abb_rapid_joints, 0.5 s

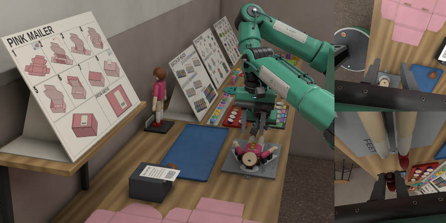R joints 117 9 -130 125 112 -89 17, 361 -167 85, -13 -69 -72, 98 -17 -1, 19. L joints 113 65 -91 125 110 -100 -35, 435 296 256, 0 0 -100, 99 -12 0, 41. Torso joints 558. Base. Camera 538 1589 773, 11 -93 -34, -99 -12 1
T_ROB_R: MoveAbsJ [116.6,8.9,-129.8,124.5,112.3,-88.7,17.0], vmax, fine, tool0;
T_ROB_R: g_MoveTo 18.9;
T_ROB_L: MoveAbsJ [113.4,65.0,-91.3,124.8,109.5,-100.3,-35.3], vmax, fine, tool0;
T_ROB_L: g_MoveTo 40.9;
Set_torso [558.2];
Set_base [0.0,0.0,0.0];

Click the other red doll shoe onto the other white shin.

T_ROB_R: MoveAbsJ [111.7,7.5,-131.4,123.2,109.0,-88.1,21.0], vmax, fine, tool0;
T_ROB_R: g_MoveTo 0.0;
T_ROB_L: MoveAbsJ [113.5,65.0,-91.3,124.8,109.6,-100.4,-35.3], vmax, fine, tool0;
Set_base [0.0,0.1,0.0];
